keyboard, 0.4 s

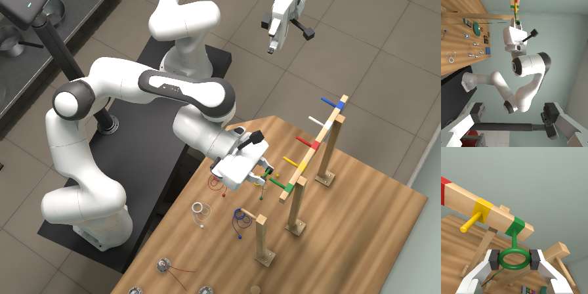R 28 1225 433, 82 13 -55, -42 -51 -75, 38. L 63 1229 855, -41 0 -91, 3 -100 -1, 80. Camera 2485, -7 92 39, 100 7 0

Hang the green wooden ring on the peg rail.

R> d19 f4 s12 x38
